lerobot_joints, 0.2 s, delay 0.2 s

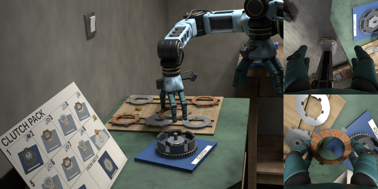R joints 53 85 -60 111 -95 85 145, 403 -402 97, -1 0 -100, 49 87 0, 94, tips 19 -55 132, 19 56 132, -19 56 132, -19 -56 132. L joints 99 2 -81 84 -82 100 -6, 405 -77 250, 0 0 -100, 0 -100 0, 112, tips 19 66 131, 19 -66 131, -19 -66 131, -19 66 131. Torso joints 738. Base. Camera 1408 483 628, -66 -68 -33, -70 71 -8
{"right_j1.pos": 53.0, "right_j2.pos": 85.0, "right_j3.pos": -59.6, "right_j4.pos": 111.4, "right_j5.pos": -94.9, "right_j6.pos": 85.3, "right_j7.pos": 144.9, "right_grip.pos": 84, "right_thumb_x.pos": 19.0, "right_thumb_y.pos": -54.8, "right_thumb_z.pos": 131.6, "right_index_x.pos": 18.6, "right_index_y.pos": 55.7, "right_index_z.pos": 132.0, "right_middle_x.pos": -18.6, "right_middle_y.pos": 56.3, "right_middle_z.pos": 131.8, "right_ring_x.pos": -18.6, "right_ring_y.pos": -55.7, "right_ring_z.pos": 131.8, "left_j1.pos": 99.2, "left_j2.pos": 2.2, "left_j3.pos": -81.1, "left_j4.pos": 84.4, "left_j5.pos": -81.7, "left_j6.pos": 100.0, "left_j7.pos": -6.4, "left_grip.pos": 100, "left_thumb_x.pos": 18.6, "left_thumb_y.pos": 66.1, "left_thumb_z.pos": 131.0, "left_index_x.pos": 18.6, "left_index_y.pos": -66.1, "left_index_z.pos": 131.0, "left_middle_x.pos": -18.6, "left_middle_y.pos": -66.1, "left_middle_z.pos": 131.0, "left_ring_x.pos": -18.6, "left_ring_y.pos": 66.2, "left_ring_z.pos": 131.0, "t1.pos": 737.6, "forward.pos": 0.0, "left.pos": 0.0, "turn_left.pos": 0.0}

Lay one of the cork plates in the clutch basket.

{"right_j1.pos": 58.9, "right_j2.pos": 62.9, "right_j3.pos": -59.5, "right_j4.pos": 99.0, "right_j5.pos": -103.1, "right_j6.pos": 94.3, "right_j7.pos": 141.3, "right_grip.pos": 71, "right_thumb_x.pos": 18.6, "right_thumb_y.pos": -46.8, "right_thumb_z.pos": 133.1, "right_index_x.pos": 18.6, "right_index_y.pos": 43.1, "right_index_z.pos": 134.1, "right_middle_x.pos": -18.6, "right_middle_y.pos": 42.7, "right_middle_z.pos": 133.9, "right_ring_x.pos": -18.6, "right_ring_y.pos": -43.2, "right_ring_z.pos": 133.8, "left_j1.pos": 99.2, "left_j2.pos": 2.2, "left_j3.pos": -81.1, "left_j4.pos": 84.5, "left_j5.pos": -81.6, "left_j6.pos": 100.1, "left_j7.pos": -6.3, "left_grip.pos": 100, "left_thumb_x.pos": 18.6, "left_thumb_y.pos": 66.1, "left_thumb_z.pos": 131.0, "left_index_x.pos": 18.6, "left_index_y.pos": -66.1, "left_index_z.pos": 131.0, "left_middle_x.pos": -18.6, "left_middle_y.pos": -66.1, "left_middle_z.pos": 131.0, "left_ring_x.pos": -18.6, "left_ring_y.pos": 66.2, "left_ring_z.pos": 131.0, "t1.pos": 737.7, "forward.pos": 0.1, "left.pos": -0.1, "turn_left.pos": 0.0}
